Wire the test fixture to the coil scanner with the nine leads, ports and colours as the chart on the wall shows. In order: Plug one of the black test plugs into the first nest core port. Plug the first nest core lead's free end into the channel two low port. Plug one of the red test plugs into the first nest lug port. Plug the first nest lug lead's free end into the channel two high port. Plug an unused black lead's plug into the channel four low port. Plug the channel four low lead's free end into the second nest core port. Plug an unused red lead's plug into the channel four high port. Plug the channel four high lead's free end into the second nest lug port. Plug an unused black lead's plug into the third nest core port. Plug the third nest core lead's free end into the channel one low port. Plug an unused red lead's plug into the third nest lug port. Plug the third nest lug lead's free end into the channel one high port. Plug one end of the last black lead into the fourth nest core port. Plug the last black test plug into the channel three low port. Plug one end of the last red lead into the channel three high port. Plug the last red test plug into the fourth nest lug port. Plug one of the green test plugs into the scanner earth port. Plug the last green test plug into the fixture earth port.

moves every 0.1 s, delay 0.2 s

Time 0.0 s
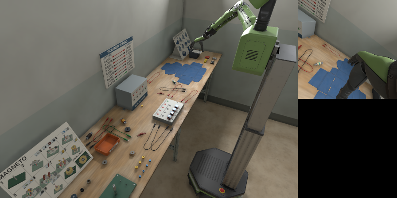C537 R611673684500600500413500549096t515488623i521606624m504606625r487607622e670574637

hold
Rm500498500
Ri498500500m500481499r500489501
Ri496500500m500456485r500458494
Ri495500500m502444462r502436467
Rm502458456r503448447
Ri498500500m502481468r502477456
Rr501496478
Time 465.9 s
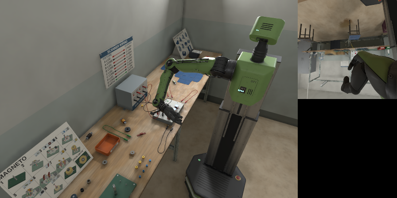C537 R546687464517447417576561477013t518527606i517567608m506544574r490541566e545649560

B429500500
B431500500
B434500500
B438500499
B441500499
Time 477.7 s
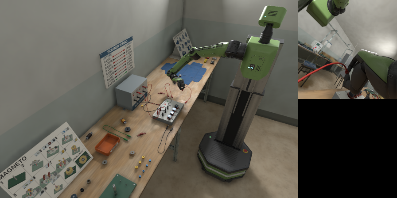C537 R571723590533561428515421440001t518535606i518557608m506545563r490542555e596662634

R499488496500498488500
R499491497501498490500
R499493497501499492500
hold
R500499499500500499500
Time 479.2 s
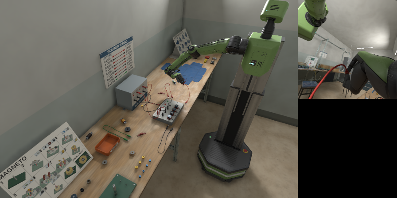C537 R571705588552551431498420439001t518535606i518557608m506545563r490542555e594652632

R501483500e502481501
R502492500
hold
hold
hold
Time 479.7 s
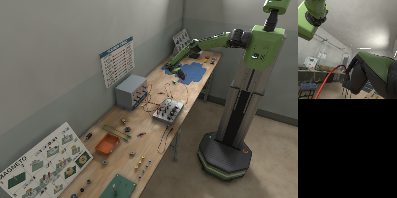C537 R571696588551551431498421439001t518535606i518557608m506545563r490542555e595644632

hold
B500500499
B500500493
B500500481
R500500501 B500500467
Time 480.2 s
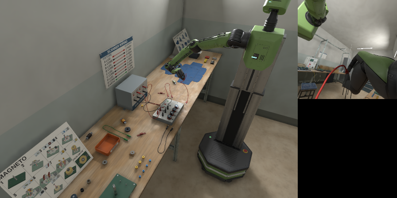C537 R571696588551551431497421439001t518535606i518557608m506545563r490542555e595644633

B500500455
B500500445
R501500501 B500500436
B500500430
B500500427
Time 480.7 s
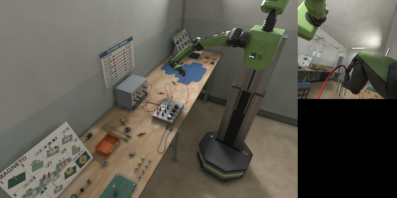C537 R575696608540551424488421440001t518535606i518557608m506545563r490542555e608644650

B500500425
B500500426
B500500430
B500500437
B500500445
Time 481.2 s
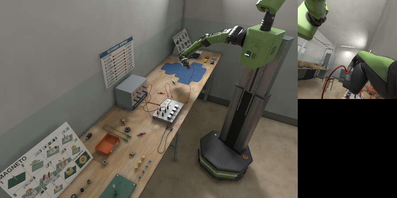C537 R590697640517551416472421446001t518535606i518557608m506545563r490542555e633644671

B500500456
B500500468
R499499499 B500500481
hold
R499499498
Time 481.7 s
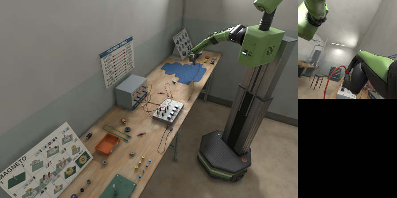C537 R604697657502551414463421452001t518535606i518557608m506545563r490542555e649644679

hold
hold
hold
hold
hold
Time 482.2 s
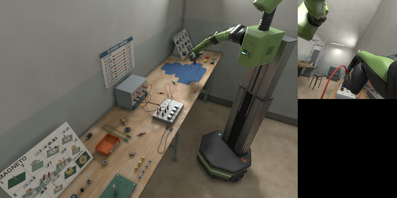C537 R604696657502551414463421452001t518535606i518557608m506545563r490542555e649644679

hold
hold
R496493494498497497500
R490484488495494494500
R484475481493490492500
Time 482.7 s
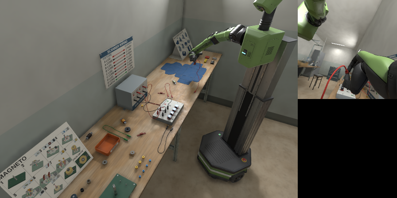C537 R604696656503551414462421452001t518535606i518557608m506545563r490542555e648644679

R481468476493486492500
R479461473495484494500
R479458471497483497500
R480457469499483501500
R482457467501484503500t501511494i502490494r500501500
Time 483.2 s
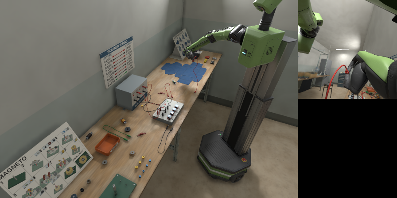C537 R595679644530540413464421451001t518535606i518557608m506545563r490542555e638637679

R482459465502487503500t501513493i502488493
R482461464502491501500t502515491i503486491
R482464466502495494500t502516490i503485490
R483467470502498488500t502518489i504483489
R487469479500499485500t502519488i503482488
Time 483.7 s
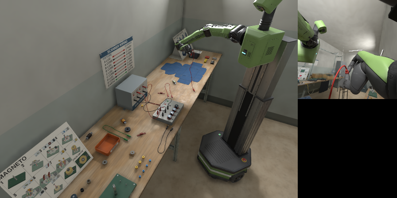C537 R586656626550543425479422442001t518535606i519557608m506545563r490543555e628626679

R490470487497497484500t502520488
R492467493492495487500
R492463496488493492500
R492464497485493498500
R493468497484493503500i503481487
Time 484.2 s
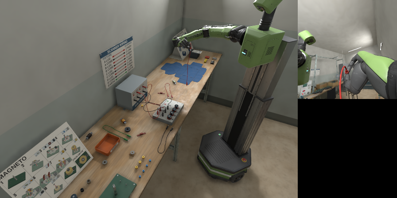C537 R581637617564525428465425443001t517535606i519557609m506545563r490543555e625634675

R494475498486494505500
R495481498489496505500
R496486498492497505500t504518489i504482488
R498490499494498504500t503513492i502486491m500500499
Rt503509495i502490494
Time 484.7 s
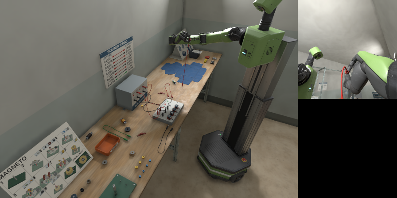C537 R578622617571513431476412459001t516536606i519557609m506545563r490543555e618644666

R499499499
hold
hold
R500500500
hold
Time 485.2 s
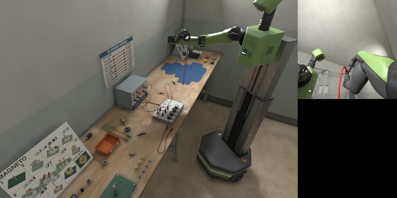C537 R578620616572512432479410462001t517535607i519557609m506545562r490543555e617645665

hold
hold
hold
hold
hold
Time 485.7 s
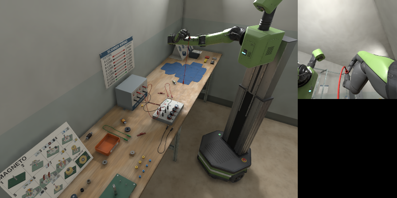C537 R578620616572512432479410462001t518535607i519557609m506545562r490543555e617645665

hold
hold
hold
hold
hold
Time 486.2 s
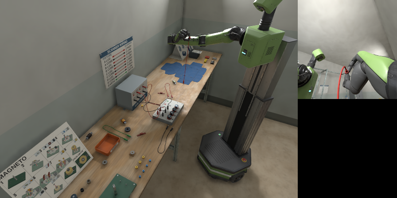C537 R578620616572512432479410462001t518535607i519557609m506545562r490543555e617645665

hold
hold
hold
hold
hold
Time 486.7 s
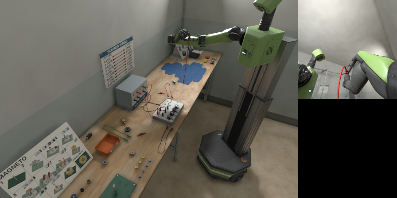C537 R578620616572512432479410462001t518535607i519557609m506545562r490543555e617645665

hold
hold
hold
hold
hold
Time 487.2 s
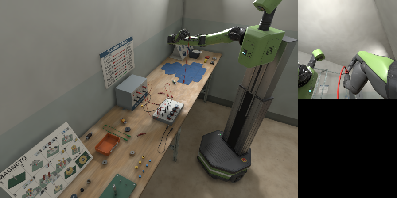C537 R578620616572512432479410462001t518535607i519557609m506545562r490543555e617645665

hold
hold
hold
hold
hold
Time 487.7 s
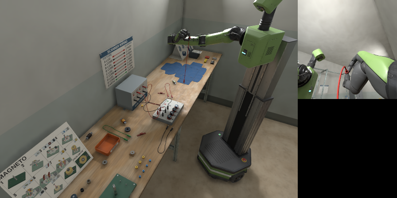C537 R578620616572512432479410462001t518535607i519557609m506545562r490543555e617645665

hold
hold
hold
hold
hold
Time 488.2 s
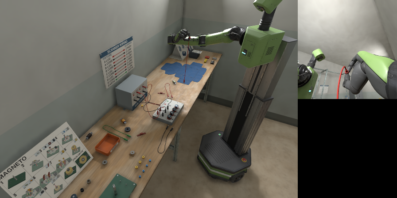C537 R578620616572512432479410462001t518535607i519557609m506545562r490543555e617645665

hold
R499512499501504497500
R498524498503507495500
R499528499504509494500
R499526498504509495500
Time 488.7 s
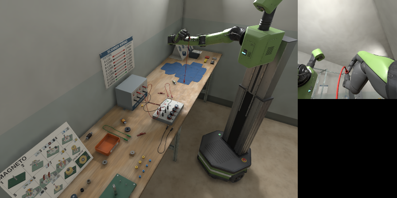C537 R577624616570510429475411462001t518535607i519557609m506545562r490543555e619646666

R499520498504508497500
R498515498503506498500
R498512498502505498500m500500501
R499511498502504499500
R499509498502504500500
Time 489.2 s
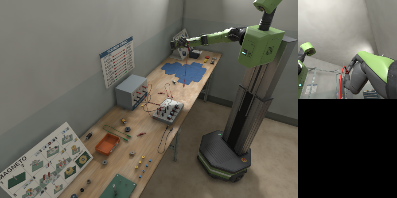C537 R576636615560510421463416461001t518535607i519557609m506545562r490543555e625646670

R499509498502504500500
R498510497502505499500
R498510497502505499500
R498509497501504500500
R498509497501504500500
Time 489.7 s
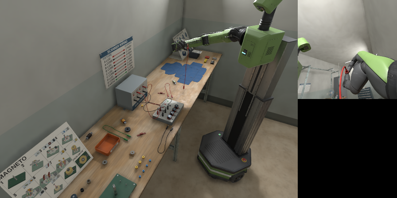C537 R575641614553512416458418462001t518535607i519557609m506545563r490543555e627645671

R497510497502505500500
R497512497502506500500
R496515495503508500500
R494520494504510500500
R492527494506513499500
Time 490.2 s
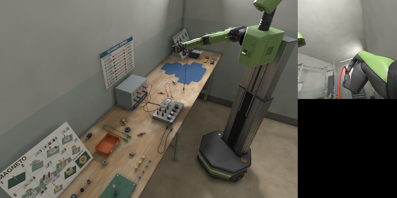C537 R573647612544514412454419464001t518535607i519557609m506545563r490543555e629646672

R491533495507515499500
R490536498509516498500t502511494i502490494
R490539501510516497500t502513493i502488492
R491540505511516497500t502515492i502486491
R491538507512515496500t502516490i501485489
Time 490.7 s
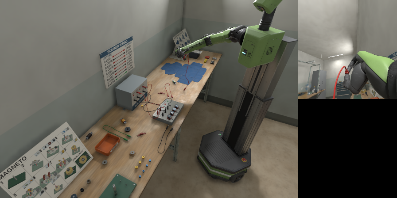C537 R568665609521526406443425467001t518535607i520557609m506545563r490543555e635647674

R493534508511513496500t503518489i501483488
R495530508510511497500t503520488i502481487
R496524507508509498500t503518489i503483488
R497517505506506498500t502514492i503487492m500500499
R498509503504503499500t501511494i502490494
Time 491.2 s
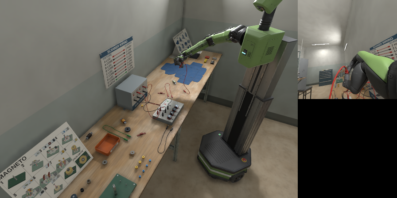C537 R563684613501543410431435469001t519535607i519557609m506545563r490543555e640648675

Rt501510495i502491495
hold
R500500499500500500500
hold
hold
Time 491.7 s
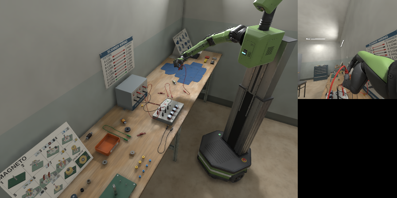C537 R562688615497547412429437469001t518535607i519557609m506545562r490543555e640647675

hold
hold
B500500507
B500500521
B500500536
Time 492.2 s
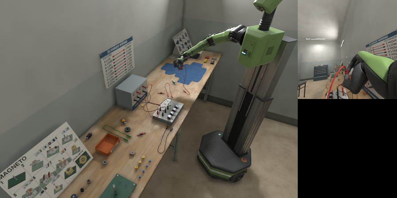C537 R562688614497547412429437469001t518535607i519557609m506545562r490543555e640647675

B500500549
R500499498 B500500559
R500499498 B500500567
B500500571
B500500572
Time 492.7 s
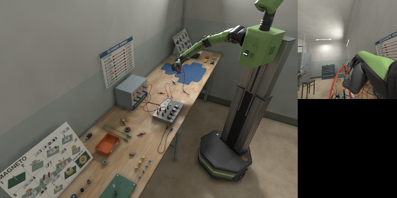C537 R557688591512547412435437457001t518535607i519557609m506545562r490543555e621647663

B500500570
B500500564
B500500556
B500500544
B500500531
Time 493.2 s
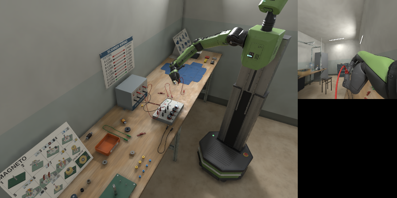C537 R556687555534547419449437442001t518535607i519557609m506545562r490543555e600647641

R500500501 B500500517
R500500502
hold
hold
hold
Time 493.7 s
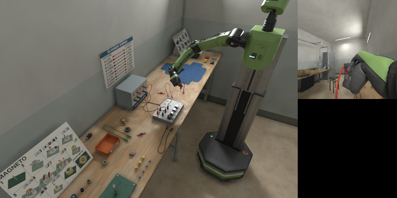C537 R558688544541547422454437438001t518535607i519557609m506545562r490543555e596647635

R500500499
hold
hold
hold
hold
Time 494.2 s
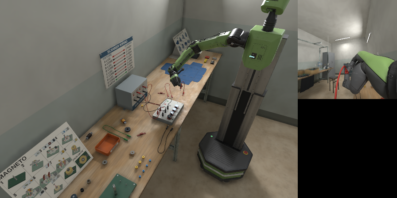C537 R558688544541547422453437438001t518535607i519557609m506545562r490543555e596647635

hold
R495502502503501497500
R490504504507503494500
R485505507510505492500
R482506508512506491500
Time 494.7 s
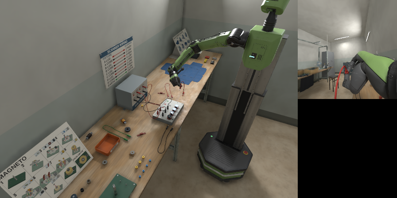C537 R556688545541549423449442436001t518535607i519557609m506545562r490543555e595646635

R481507508513508491500
R481507508513509491500
R480507509512510491500
R480507509512511491500
R480508508512512492500
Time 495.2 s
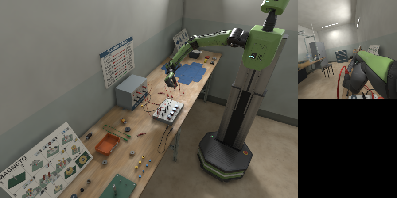C537 R545693550539559430432468435001t518535607i519557609m506545562r490543555e590636636

R481508507511512493500
R481508507510513494500t501510494m500500501
R481508507510515495500
R481508506509516496500
R483509506507516497500t501512493i502489493
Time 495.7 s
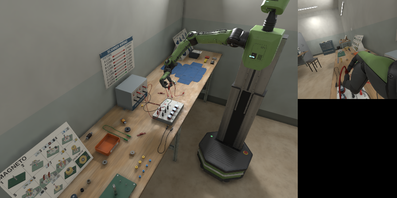C537 R534697554531568434414490450001t518535607i519557609m506545563r490543555e587628635

R485511505506516498500t500510495i501491495
R488512504504517499500
R493513503502518500500t501510495
R497514502501518500500
R500516502501518501500
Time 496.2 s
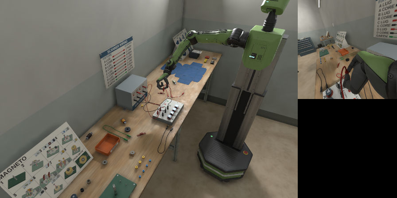C537 R526704557512573433402497479001t517535607i518557609m506545563r490543555e588629636

R501519503500518501500
R501524504500518501500
R501530504500517501500
R502534501500513500500
R502535498500509499500
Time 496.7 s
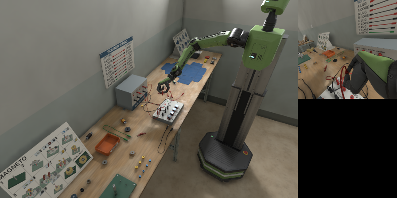C537 R525716559489574433401496512001t518535607i518557609m506545563r490543555e598648637

R503530496500505499500
R503522496500503499500
R502512497
hold
hold
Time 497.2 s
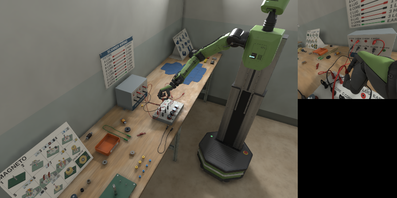C537 R526730557484574434402498522001t518535607i518557609m506545563r490543555e607665630

hold
hold
R501509501501500500500
R501519503502500500500
R500519502
R500515500501500500500
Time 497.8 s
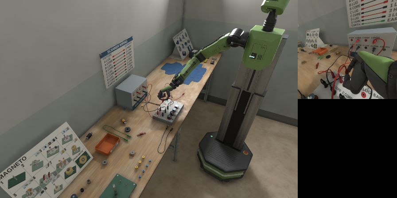C537 R527733558484574435402497522001t518535607i518557609m506545563r490543555e608668628

R500508499
hold
hold
hold
hold
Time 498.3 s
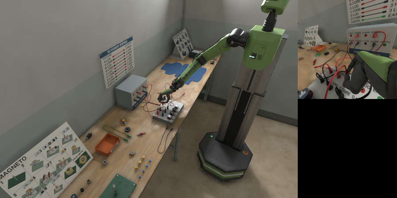C537 R527738558483575436402497522001t518535607i518557609m506545563r490543555e610670625

R501502500500499500500
R501505501500498501500
R500505500
R500503500
R500502500
R500502500
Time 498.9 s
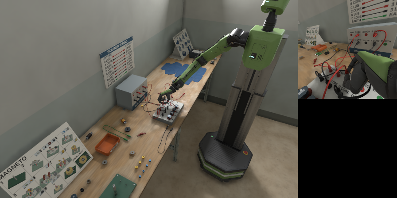C537 R527740558484575436402496520001t518535607i518557609m506545563r490543555e610671624

R500503500500501500500
R500503500
R500502500500501500500
R500502500
R500502500500501500500
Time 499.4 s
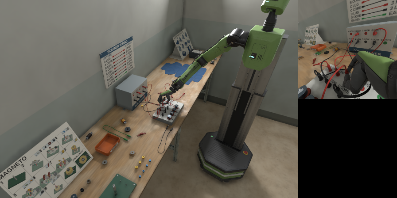C537 R527741558484575436402496521001t518535607i518557609m506545563r490543555e611672623

hold
hold
R501501500
R501502500500501499500
hold
R500500499500500500500
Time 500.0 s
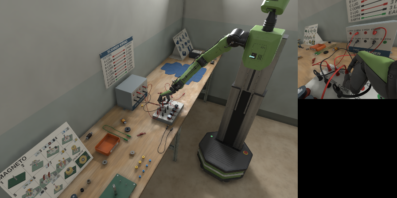C537 R527742559484575436402497522001t518535607i518557609m506545563r490543555e611673622

hold
R500500500
R500501500
R500503500500501499500
R501505499500502499500
